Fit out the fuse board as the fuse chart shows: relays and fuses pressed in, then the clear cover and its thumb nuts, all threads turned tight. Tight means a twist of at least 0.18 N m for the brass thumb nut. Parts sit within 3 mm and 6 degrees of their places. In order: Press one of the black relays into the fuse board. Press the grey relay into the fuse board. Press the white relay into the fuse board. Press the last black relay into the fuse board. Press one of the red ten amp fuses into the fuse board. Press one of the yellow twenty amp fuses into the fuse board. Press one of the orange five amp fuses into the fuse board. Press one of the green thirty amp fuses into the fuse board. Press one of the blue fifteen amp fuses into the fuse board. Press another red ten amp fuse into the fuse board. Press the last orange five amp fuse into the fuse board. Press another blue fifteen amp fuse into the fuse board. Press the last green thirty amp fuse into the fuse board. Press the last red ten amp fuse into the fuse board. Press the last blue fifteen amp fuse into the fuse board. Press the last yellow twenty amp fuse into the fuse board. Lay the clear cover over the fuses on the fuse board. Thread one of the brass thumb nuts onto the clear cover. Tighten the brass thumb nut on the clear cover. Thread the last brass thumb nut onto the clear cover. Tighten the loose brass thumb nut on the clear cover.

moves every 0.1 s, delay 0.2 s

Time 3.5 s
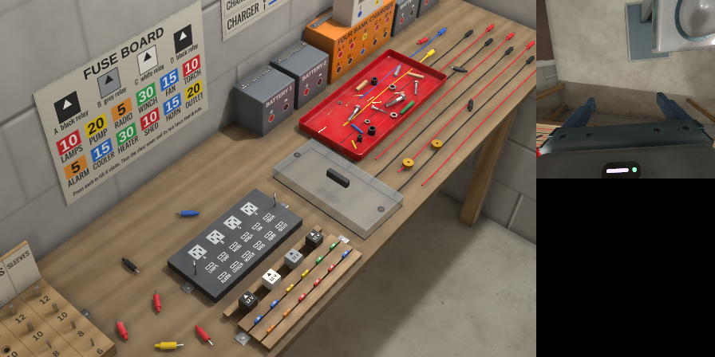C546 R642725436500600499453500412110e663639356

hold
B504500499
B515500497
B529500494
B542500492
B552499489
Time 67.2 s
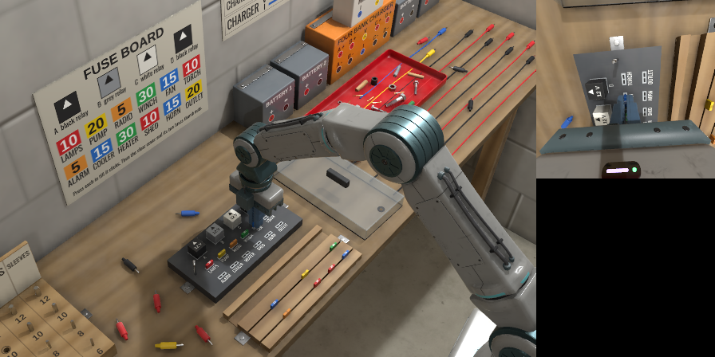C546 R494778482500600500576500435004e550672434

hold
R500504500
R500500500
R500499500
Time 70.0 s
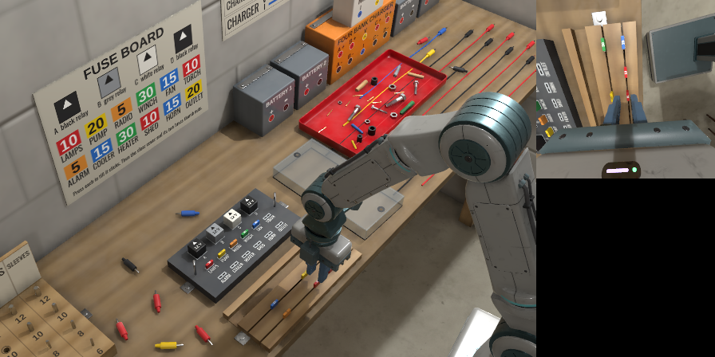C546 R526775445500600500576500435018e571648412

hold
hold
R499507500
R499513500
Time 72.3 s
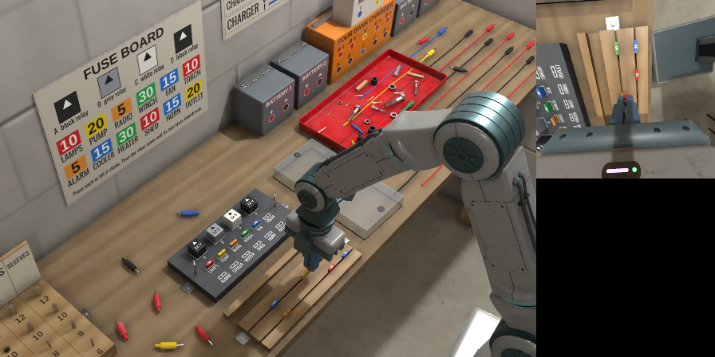C546 R521773453500600500576500435004e569650416

R473501546
R474502547
R475502545
R479504536
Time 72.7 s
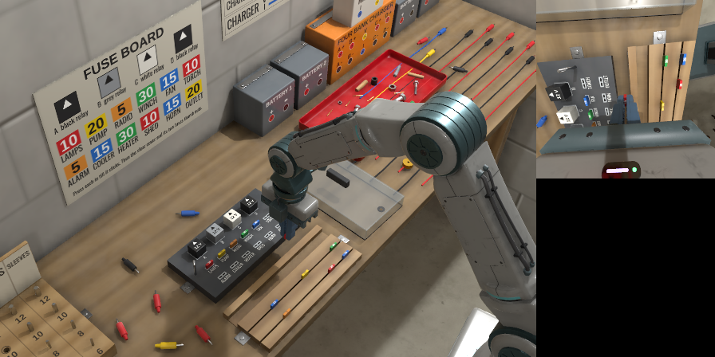C546 R510773472501600499576499435004e561659426

R485506525
R493506513
R498506504
hold
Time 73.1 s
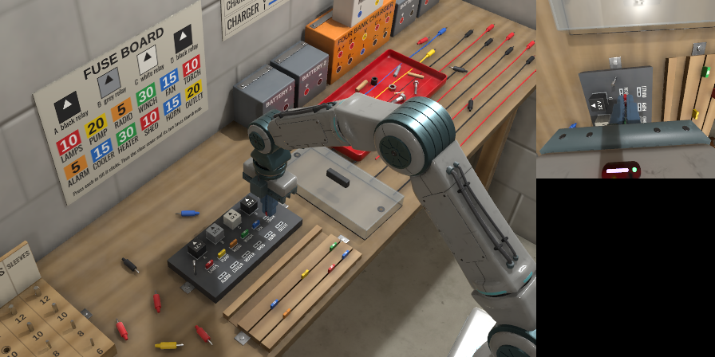C546 R501775488500600499576499435004e554670436

hold
hold
R500501500
R500503500
R500507500
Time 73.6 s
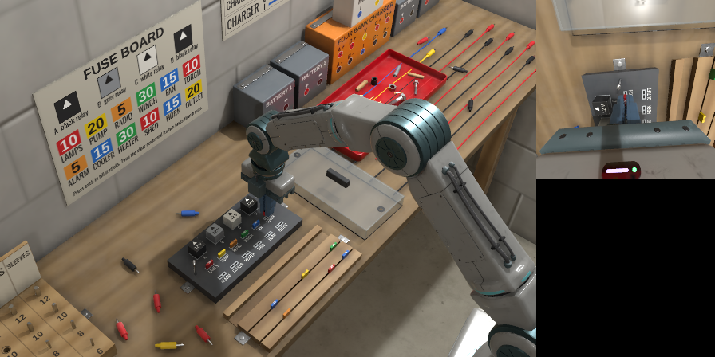C546 R500776489500600500576500435004e554671437

R500510500
R500512500
R500515500
R500514500
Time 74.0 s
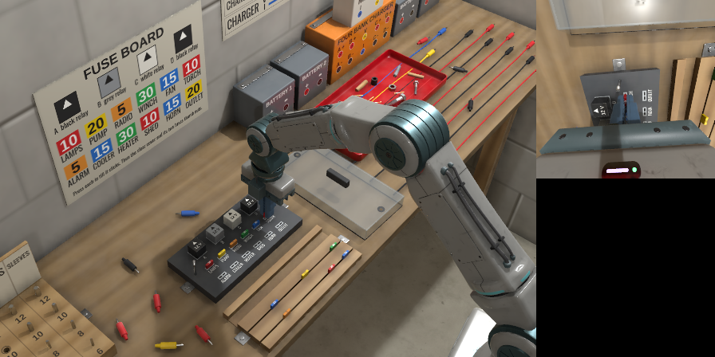C546 R500778489500600500576500435004e553672437

hold
hold
R500504500
R500500500
R500499500
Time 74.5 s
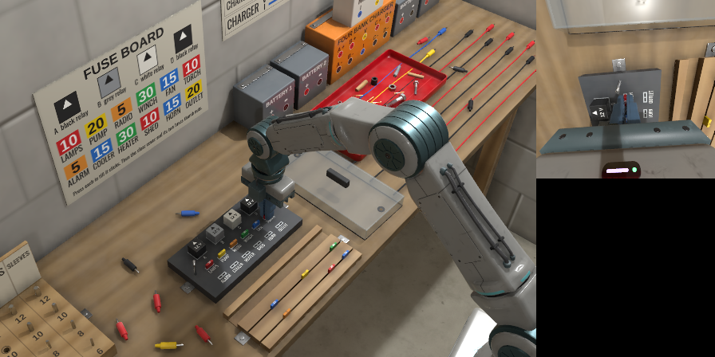C546 R500779489500600500576500435004e553672438

hold
hold
R500499500500500500514
hold
hold
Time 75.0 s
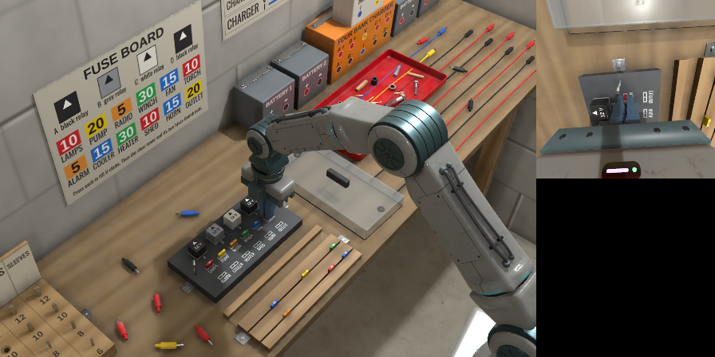C546 R500779489500600500576500435004e553672438

hold
R500494499
R500484496
R502481484
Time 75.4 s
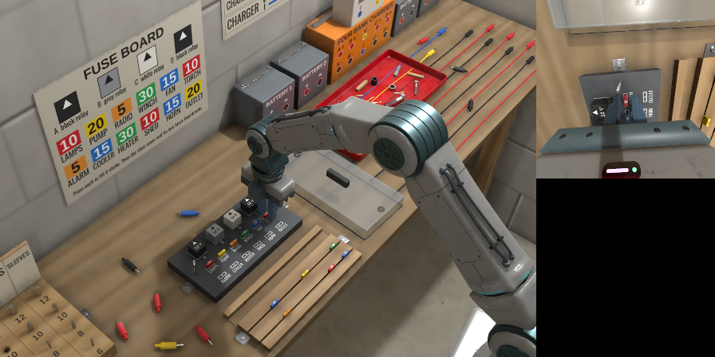C546 R500779489500600500576500435018e553672437

R505486465
R507492452
R508496447
R508499447
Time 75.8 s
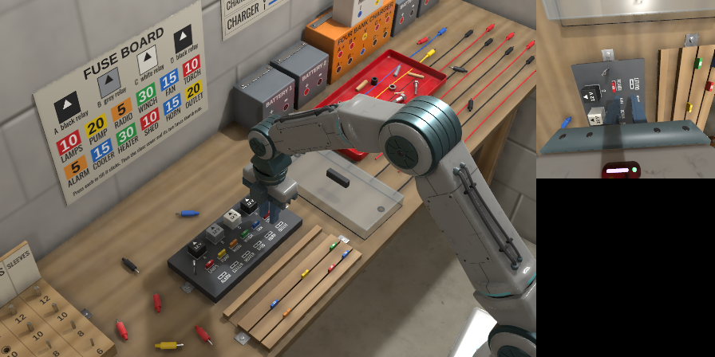C546 R501772479500600500576500435018e556666432

R508500447
R508500447e507483470
R508500448
R508501448
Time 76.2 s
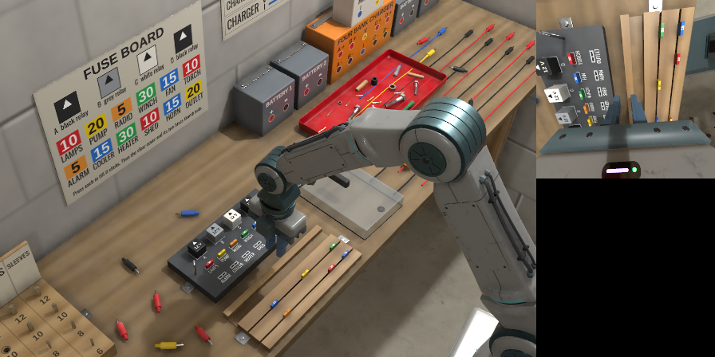C546 R505772456500600500576500435018e560657420

R509503448
R507505454
R505508466
R503509480
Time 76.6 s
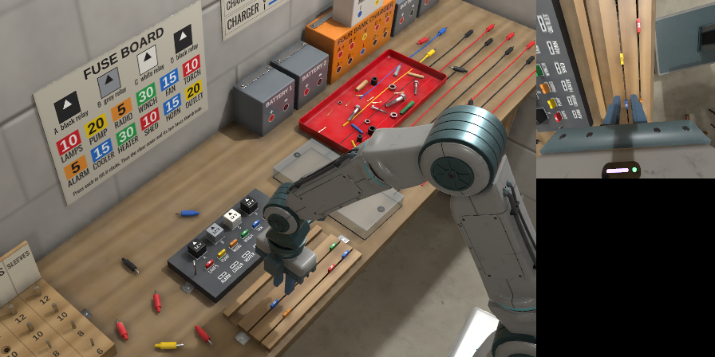C546 R509773434500600500576500435018e564651408

R501506491
R500503498
hold
hold
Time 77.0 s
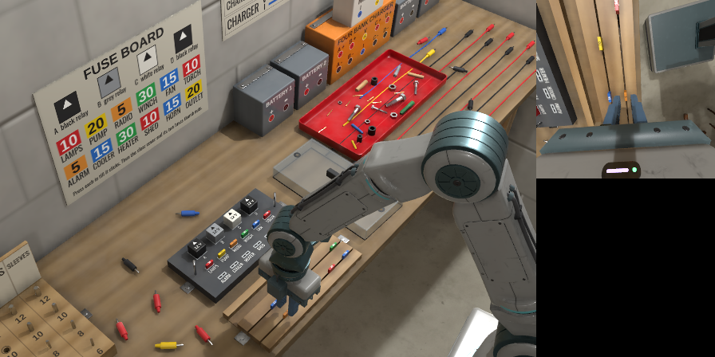C546 R510775427500600500576500435018e564650405

R500500500
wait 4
R500501500
hold
hold
hold
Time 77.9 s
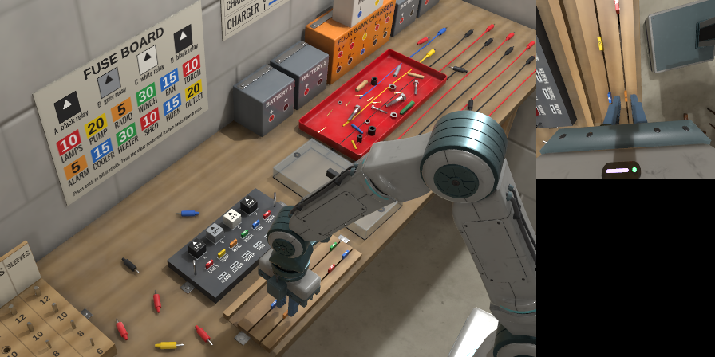C546 R510776427500600500576500435018e563650405

R500506500
R500512500
R500512500
R500508500
R500504500
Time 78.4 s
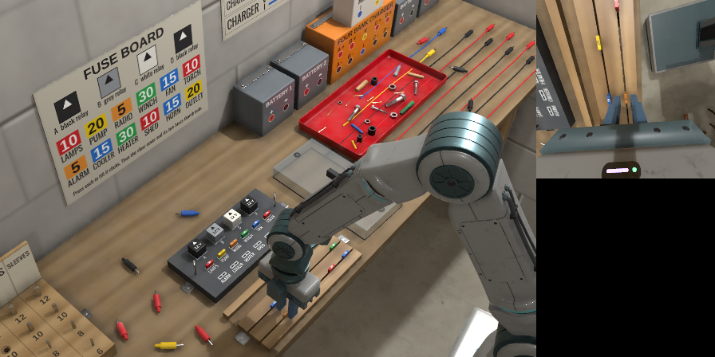C546 R510778427500600500576500435018e561651406

hold
R500500500
hold
R500500500500500500482
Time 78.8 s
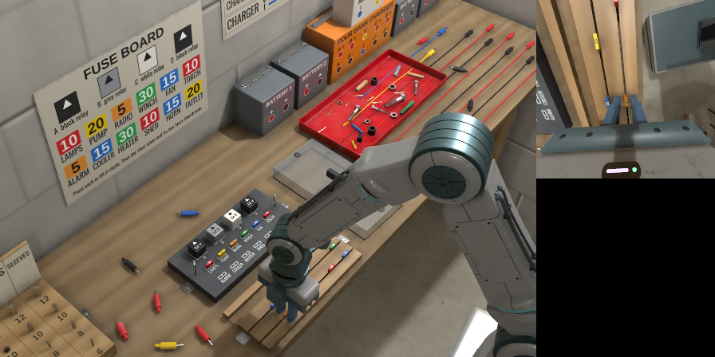C546 R510781427500600500576500435018e560652406

R500500500
hold
hold
R500498500
R500488501
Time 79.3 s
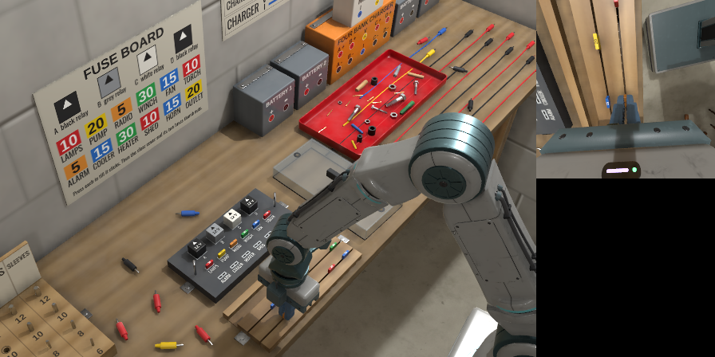C546 R510781427500600500576500435004e560652406

R496479503
R482480512
R467489523
R458496530
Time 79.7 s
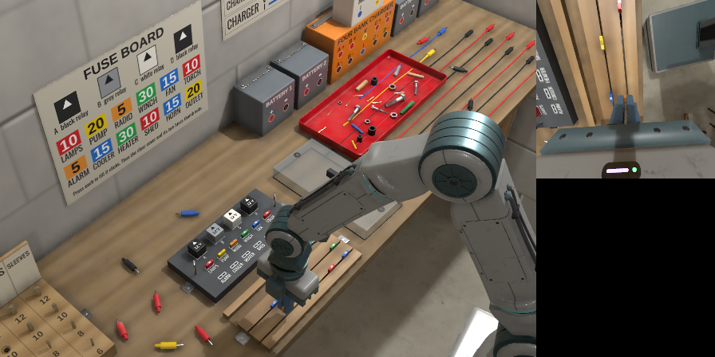C546 R509775428500600500576500435004e563651405

R457499531
R457501531
R458503530
R465505524
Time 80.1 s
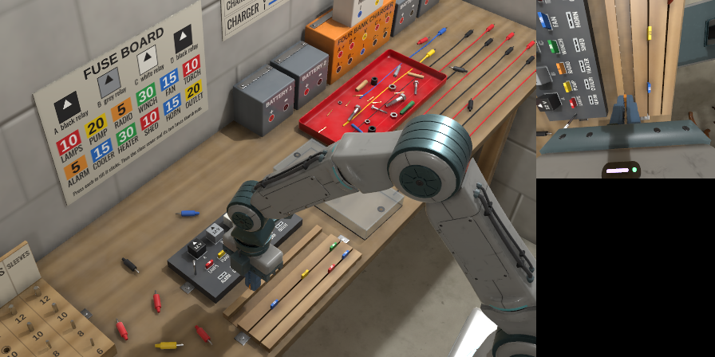C546 R491773440501600500576499435004e554657411

R475506517
R487506509e490511502
R496506503
hold
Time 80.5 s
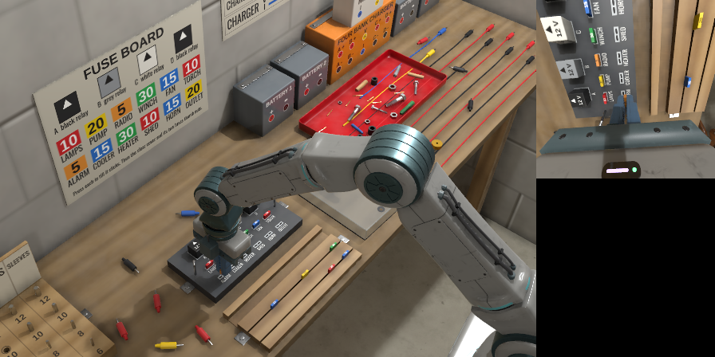C546 R478775449501600500576499435004e545667417

hold
hold
R500501500
R500503500
R500507500
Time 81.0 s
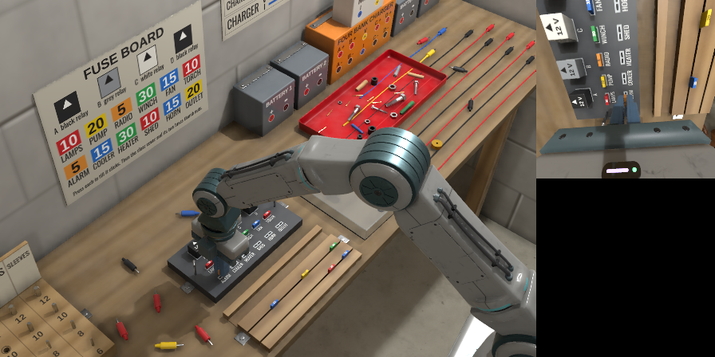C546 R477776449500600500576500435004e543669417

R501510500
R500512500
R500515500
R500514500500500500500
